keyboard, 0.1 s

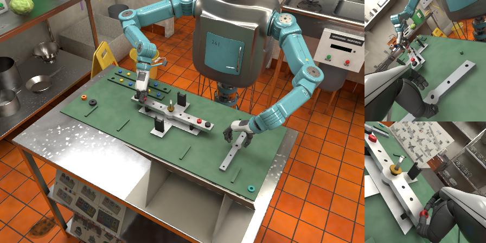R -161 917 1082, -2 100 1, -24 0 -97, 7, tips 18 31 106, 18 61 108, 7 46 62. L 236 931 847, 0 100 0, 86 0 -51, 50, tips 15 -14 125, 21 -79 126, 4 -79 126. Base. Camera 978, 1 70 72, 100 -1 0

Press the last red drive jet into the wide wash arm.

R> f2 x7 thumb 0 1 0 index 0 -1 -1
